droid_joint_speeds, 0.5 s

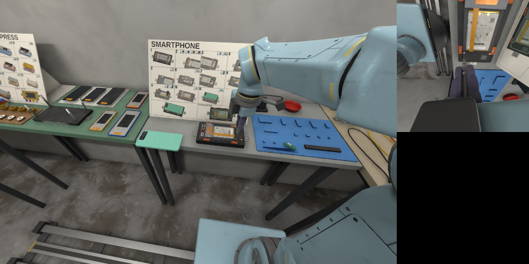R joints -4 -3 14 110 -24 86 -111, 381 111 101, 0 0 -100, 97 25 0, 7. Torso joints 258. Base. Head 8 46. Camera 20 196 427, 69 10 -72, 14 -99 0

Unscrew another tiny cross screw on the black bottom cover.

[0.04, 0.00, 0.05, 0.00, 0.01, -0.01, 1.83, 1.00, 0.000, 0.000, 0.000, 0.000, 0.00, 0.00]
